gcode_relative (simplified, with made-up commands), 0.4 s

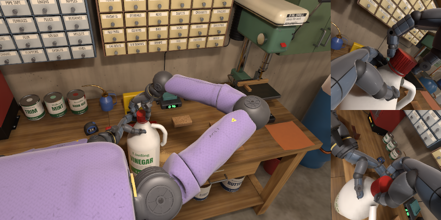R 430 -293 340, -3 -5 -100, 76 64 -6, 37, tips 18 13 106, 26 65 107, 7 65 107. L 431 -287 284, 1 -97 -26, -100 0 -1, 61, tips 17 -4 106, 26 -80 107, 7 -80 107. Camera -219 -194 918, 73 -22 -64, -26 -97 4

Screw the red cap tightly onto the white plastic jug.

T1 G91 G1 X0.5 Y-0.5 Z-0.2 A0.0 B0.2 C-31.1 S21.7
T1 M100 (middle) 0.0 1.1 0.0
T2 G91 G1 X0.0 Y0.0 Z0.0 A0.0 B0.0 C0.0 S46.1
